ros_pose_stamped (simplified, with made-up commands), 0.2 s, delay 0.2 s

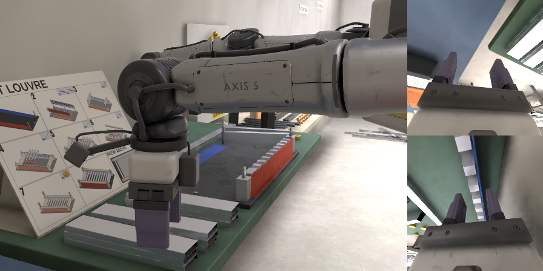R 488 -749 91, 0 0 -100, 84 -55 0, 41. L 616 232 126, 0 0 -100, -36 -93 0, 66. Base. Camera 694 758 365, -24 -94 -23, -97 24 2
right_pose: {position: {x: 0.4877, y: -0.7491, z: 0.0905}, orientation: {x: -0.879, y: -0.477, z: 0.000, w: 0.001}}
right_gripper: {position: 0.0406}
left_pose: {position: {x: 0.6157, y: 0.2320, z: 0.1260}, orientation: {x: -0.983, y: 0.184, z: 0.002, w: 0.001}}
left_gripper: {position: 0.0660}
base: {forward: 0.0000, left: 0.0000, turn_left: 0.000}

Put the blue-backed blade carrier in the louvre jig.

right_pose: {position: {x: 0.4886, y: -0.7483, z: 0.0633}, orientation: {x: -0.879, y: -0.477, z: 0.000, w: 0.001}}
left_pose: {position: {x: 0.6155, y: 0.2323, z: 0.1260}, orientation: {x: -0.983, y: 0.184, z: 0.002, w: 0.001}}
base: {forward: 0.0000, left: 0.0001, turn_left: 0.000}
